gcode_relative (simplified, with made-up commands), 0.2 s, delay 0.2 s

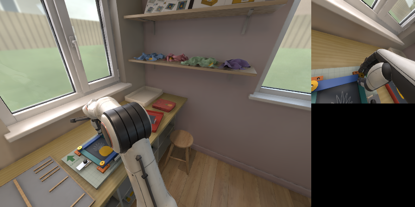R 744 -55 866, 0 1 -100, 94 -35 0, 16, tips 21 47 176, 34 84 178, 9 85 178, -14 60 80, -31 59 72. Base. Camera 8 95 1452, 64 -59 -49, -68 -73 0

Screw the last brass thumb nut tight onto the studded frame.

G91 G1 X0.5 Y0.1 Z0.1 A0.2 B0.1 C-16.0 S0.9
